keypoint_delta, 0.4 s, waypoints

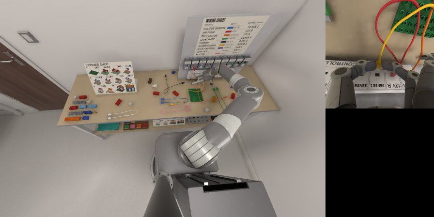R 413 859 800, -13 90 41, -98 -5 -19, 11, tips 0 -20 157, 30 124 158, 0 14 159, -30 126 155. Base. Head -4 62. Camera 924, 0 88 47, 100 0 0

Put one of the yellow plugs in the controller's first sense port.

R494489513497501497518503501t500508496i500502498m500488494r500500501 B500500500 E501500
